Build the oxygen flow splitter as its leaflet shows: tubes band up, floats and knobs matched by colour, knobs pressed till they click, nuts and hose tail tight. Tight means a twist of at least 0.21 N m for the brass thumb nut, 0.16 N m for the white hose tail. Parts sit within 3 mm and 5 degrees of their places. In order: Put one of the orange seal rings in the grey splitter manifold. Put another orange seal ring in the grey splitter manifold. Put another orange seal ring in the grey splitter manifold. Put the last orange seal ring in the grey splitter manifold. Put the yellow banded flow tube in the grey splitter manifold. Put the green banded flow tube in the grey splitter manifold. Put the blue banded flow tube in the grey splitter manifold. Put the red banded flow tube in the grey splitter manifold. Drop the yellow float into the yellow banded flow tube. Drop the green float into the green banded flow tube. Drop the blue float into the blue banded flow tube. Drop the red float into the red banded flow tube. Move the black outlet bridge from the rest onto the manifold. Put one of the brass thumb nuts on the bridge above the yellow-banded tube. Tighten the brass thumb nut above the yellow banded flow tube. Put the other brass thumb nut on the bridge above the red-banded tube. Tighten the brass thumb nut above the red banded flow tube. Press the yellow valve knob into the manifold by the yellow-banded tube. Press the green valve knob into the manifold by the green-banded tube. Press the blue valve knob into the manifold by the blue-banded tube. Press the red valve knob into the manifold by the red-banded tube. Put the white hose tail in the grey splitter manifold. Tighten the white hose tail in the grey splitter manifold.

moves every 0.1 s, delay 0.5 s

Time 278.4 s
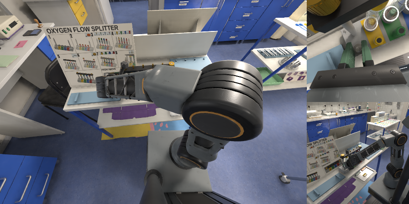C559 R467609342505576564600499493019e530535271

R499500500500480500500
R500500500500482500500
R499499500500483500500
R499500499500484500500
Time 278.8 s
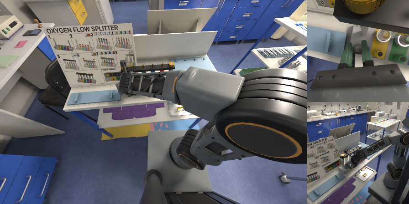C559 R466609341467577554585499553019e542533265

R499500499501488500481
R500500500501494500500
R500499500500498500500
R500500500
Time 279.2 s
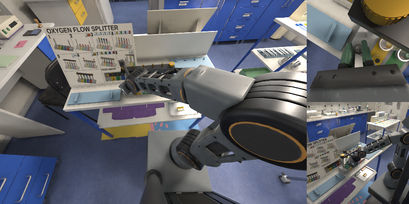C559 R466609341453577543567500574019e542533265

hold
hold
R500500500500501500500
R500500500500505500500
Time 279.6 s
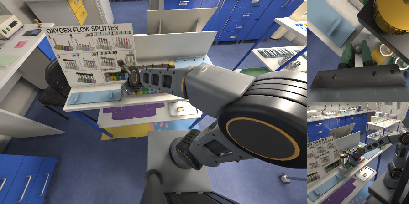C559 R466609341447577537556499583012e542533265

R500500500500509500500
R500500500500513500500
R500500500499516500500
R500500500499518500500
